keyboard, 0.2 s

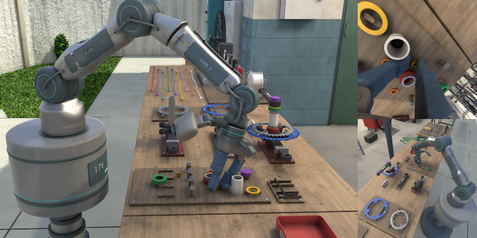R 100 498 925, -30 95 -12, -87 -32 -37, 18. Base. Camera 513, 0 32 95, 100 0 0

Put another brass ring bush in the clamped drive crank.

> f1 s1 x11
